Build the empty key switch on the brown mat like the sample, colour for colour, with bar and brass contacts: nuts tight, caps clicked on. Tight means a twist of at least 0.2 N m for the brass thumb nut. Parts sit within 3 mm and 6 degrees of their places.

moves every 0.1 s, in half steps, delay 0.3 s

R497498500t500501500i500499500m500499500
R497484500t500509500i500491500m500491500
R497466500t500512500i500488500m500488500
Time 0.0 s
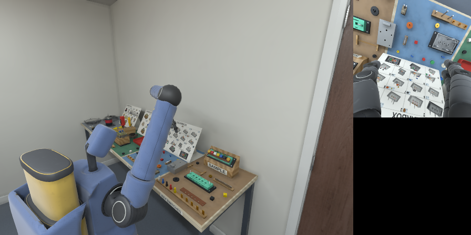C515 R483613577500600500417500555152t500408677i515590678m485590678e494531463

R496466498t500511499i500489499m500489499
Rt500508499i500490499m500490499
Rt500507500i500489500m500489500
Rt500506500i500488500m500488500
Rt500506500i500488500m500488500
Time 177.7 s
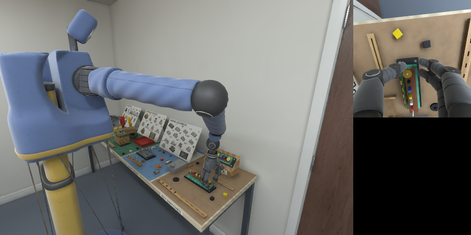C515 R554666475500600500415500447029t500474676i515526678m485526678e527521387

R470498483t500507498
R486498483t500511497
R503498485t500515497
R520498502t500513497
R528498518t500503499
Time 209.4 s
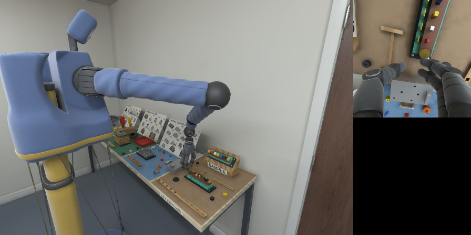C515 R525665523500600500435500424031t500473677i515527678m485526678e543525430

R474498504i500498500
R461496491i500499500
R473496481i500501500
R497496479
R514498488
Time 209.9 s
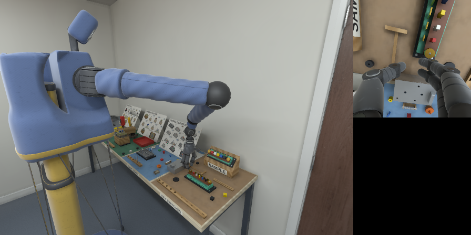C515 R525666525500600500436500423030t500473677i515525678m485526678e543525433

R521498503
R525498508
R526498506i500497499
R518500500
Ri500493499
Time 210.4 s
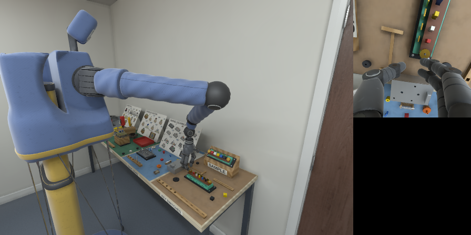C515 R525665523500600500435500424031t500473677i515527678m485526678e543525431

Ri500490498
R510500494i500489498
R510498497i500488498
R505490503i500487497e502490509
R502480506i500486497
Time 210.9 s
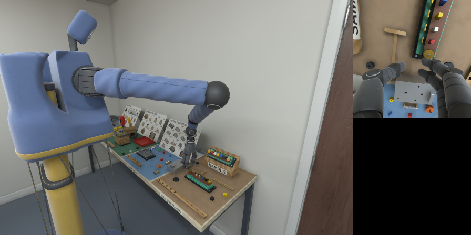C515 R527665524499600500434499425033t500473677i515532679m485526678e543525431

R495476485500488497500i500494498
R491480455499482498500i500503501
R493492440500482500500i500506502
R496508443500486500500
R497518466
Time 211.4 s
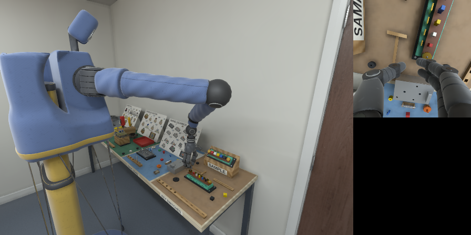C515 R528662520500600500440500420027t500473677i515520677m485526678e542522427

R498518491500500500500i500502500
R498510501500504500500
hold
R497496500500502500500
hold
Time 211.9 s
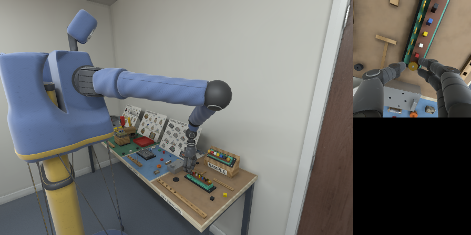C515 R527665512500600500444500417030t500473677i515525678m485526678e541523420

hold
hold
hold
hold
R498498501
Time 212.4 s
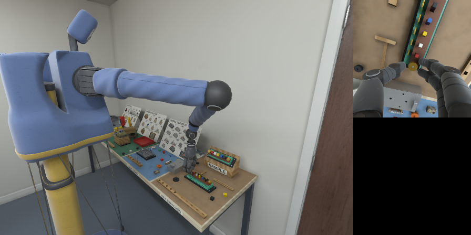C515 R527665512500600500443500418030t500473677i515526678m485526678e540523420

hold
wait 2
Rt500506500i500495500m500494500
hold
Rt500506500i500495500m500494500
Rt500506500i500495500m500494500
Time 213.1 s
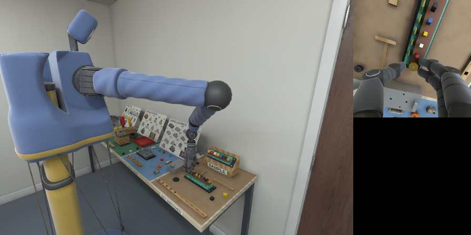C515 R528665512500600500443500418030t500473677i515526678m485525678e541523420

Rt500506500i500495500m500499500
Rt500503500i500495500m500499499
Rt500502499i500499500m500497499
Rt500510496i500494498m500490497
Rt500516493i500489495m500485495
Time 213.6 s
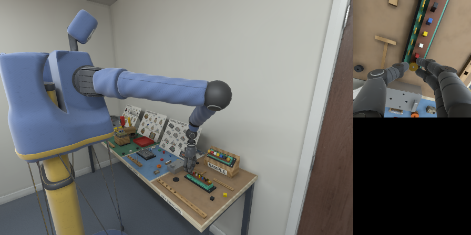C515 R528665512500600500443500418016t500481678i515519679m485520679e541523420

Rt500517493i500488495m500485495
R497498500500514500500t500517493
R497496500500536500500i500489496m500485495e499502498
R497496500499550498500t500517492m500485494
R497496500499554498500t500519492i500487495m500484494
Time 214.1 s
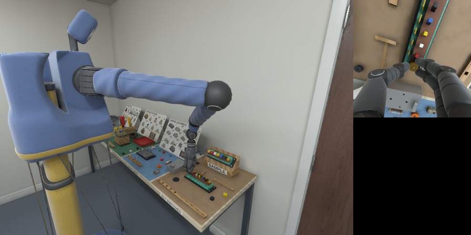C515 R528666512500600500442500419012t500483677i515516678m485519678e541523420

R496496498500554500500t500519491m500483493
R496496498500554500500t500521490i500485494m500481493
R496496498500542500500t500522490i500485494e498504494
hold
Rm500481492
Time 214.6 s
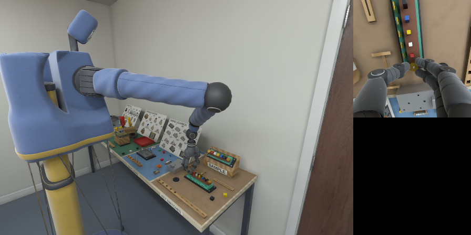C515 R528665512500600500411500455011t500483676i515516678m485518678e540525419

R496498501500500500500
hold
Rt500511496i500493498m500490497
Rt500501500i500499500m500500501
Rt500499500i500501500m500502500
Rt500498500i500503500m500503500
Rt500497499i500504499m500504499
Rt500492499i500508500m500507499
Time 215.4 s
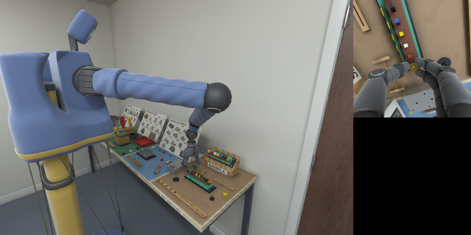C515 R528665512500600500405500468013t500482677i515516678m485519679e540525419

Rt500492499i500509500m500505499
Rt500495500i500506501m500503500
R497496500i500502500
hold
R497494500500480500500m500499500
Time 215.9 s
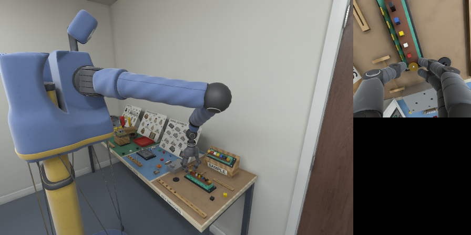C515 R528666512500600500406500467029t500473676i515525678m485526678e540525419

R497490503500444500500
R497488503500422500500e502488506
R497488503500416500500e504482507
R499484517502438499500
R498480541502478499500
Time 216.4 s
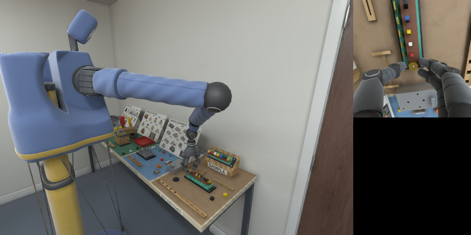C515 R527665512499600500418499443030t500473676i515526678m485526678e540524419

R497486558500506500500
R498500565499516498500i500499500
R487512546499514498500
R469518513
R468516488
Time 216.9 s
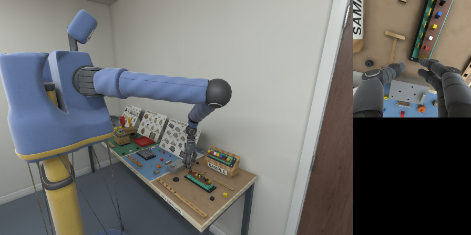C515 R528662521500600500440500420030t500473676i515526678m485526678e542522427

R488504474
R506498479
R516498497e499496493
R522498507e501496504
R526498509e501496502
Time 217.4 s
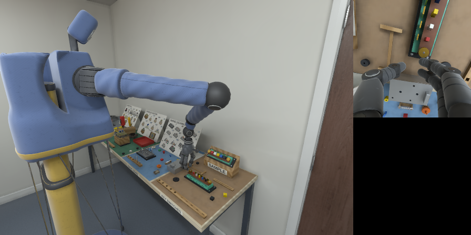C515 R524665522500600500436500423030t500473676i515525678m485525678e543525431

R519500510i500498500e502498509
R507500515i500494499
R489500509i500493499
R466498497i500497500
R466496485i500499500
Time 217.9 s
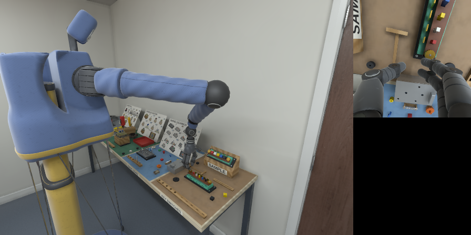C515 R528665525500600500435500424032t500473676i515528679m485525678e543524433

R485496476500500500500i500501500
R506496482
R519498497
R524498506
R528498508
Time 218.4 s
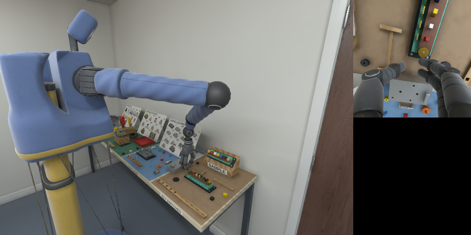C515 R524665522500600500436500423030t500473676i515525678m485525678e543525430

R525500505i500494499
Ri500493499
R506500495
Ri500502501
Ri500505501
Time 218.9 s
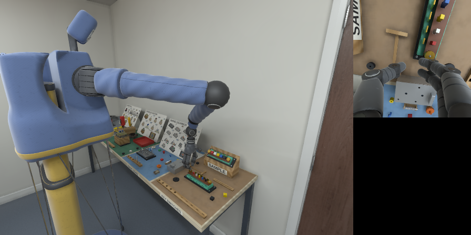C515 R528665524499600500435499424029t500473676i515523677m485525678e543525432

Ri500506502
R494500505i500507502
R487500516i500508502
R476498515i500509502
R465496499i500504501e500500503
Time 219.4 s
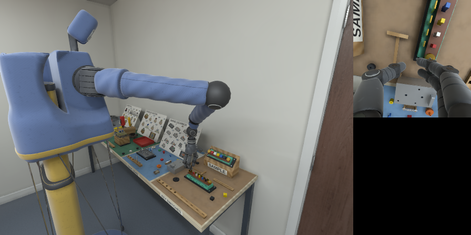C515 R529665524500600500436500423027t500473676i515520677m485525678e543524431

R470496483i500499500
R488496476
R506498479
R517498496
R524498506
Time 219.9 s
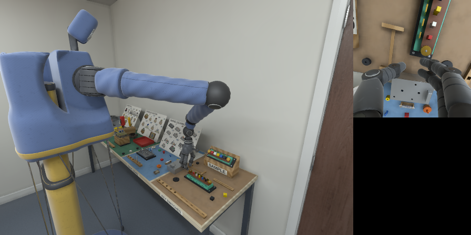C515 R523665523500600500436500423031t500473676i515527679m485525678e543524433

R528498508i500497499
R522500510i500494498
R510500515i500493498
R486500512i500496499
R465496499i500499500
